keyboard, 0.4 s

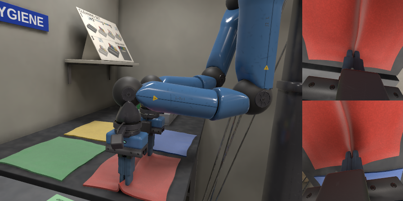R 2 287 657, 0 100 0, -95 0 30, 4. L -51 286 482, 0 100 0, 95 0 -31, 4. Base. Camera 312, 1 17 99, 100 -4 0

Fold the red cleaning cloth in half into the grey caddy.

R> r40 x4 L> r40 x4
